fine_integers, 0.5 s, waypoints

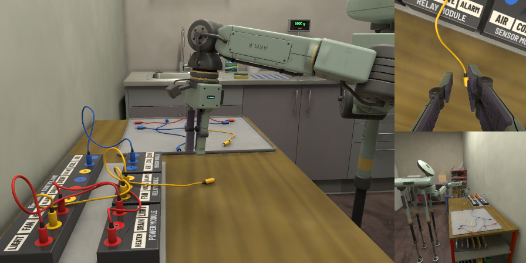R 695 127 110, 9 3 -100, 32 -95 0, 23. Base. Camera 768 894 357, -9 -96 -27, -100 9 0
69469,12742,11032,-30835,-5091,-1485,2275,0,0,0

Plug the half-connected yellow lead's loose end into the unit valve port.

67604,10354,4910,-30541,-7881,683,2275,-11,-23,-1
